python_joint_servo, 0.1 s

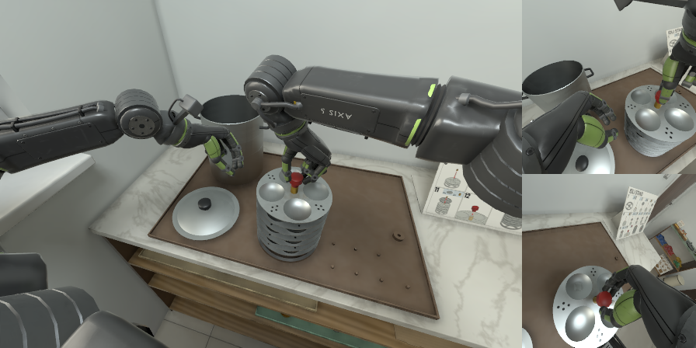R joints 109 -12 -97 69 -88 106 -46, 456 103 1104, -10 14 -99, 54 -82 -17, 24, tips 13 26 124, 25 66 125, 6 65 125, -10 43 56, -22 41 51. L joints 121 83 -115 124 90 -48 53, 433 252 1098, -1 -50 -87, -100 1 0, 12, tips 15 -33 125, 24 -60 125, 6 -60 125, -10 -40 66, -22 -39 59. Torso joints 466. Base. Camera 99 38 1440, 67 29 -68, 40 -92 0
right.servo_j([1.906, -0.204, -1.686, 1.209, -1.536, 1.857, -0.808])
right.gripper.move(0.024)
right.move_thumb(0.013, 0.026, 0.124)
right.move_index(0.025, 0.066, 0.125)
right.move_middle(0.006, 0.065, 0.125)
right.move_ring(-0.010, 0.043, 0.056)
right.move_little(-0.022, 0.041, 0.051)
left.servo_j([2.117, 1.452, -2.010, 2.168, 1.564, -0.830, 0.919])
left.gripper.move(0.012)
left.move_thumb(0.015, -0.033, 0.125)
left.move_index(0.024, -0.060, 0.125)
left.move_middle(0.006, -0.060, 0.125)
left.move_ring(-0.010, -0.040, 0.066)
left.move_little(-0.022, -0.039, 0.059)
torso.move(0.466)
base.move(0.000, 0.000, 0.000)

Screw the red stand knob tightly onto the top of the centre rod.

right.servo_j([1.896, -0.237, -1.686, 1.126, -1.480, 1.924, -0.648])
right.gripper.move(0.009)
right.move_thumb(0.019, 0.046, 0.118)
right.move_index(0.022, 0.056, 0.122)
right.move_middle(0.006, 0.060, 0.123)
right.move_ring(-0.010, 0.042, 0.056)
right.move_little(-0.021, 0.041, 0.051)
left.servo_j([2.118, 1.451, -2.009, 2.173, 1.560, -0.831, 0.925])
left.gripper.move(0.013)
left.move_ring(-0.010, -0.040, 0.065)
left.move_little(-0.021, -0.039, 0.059)
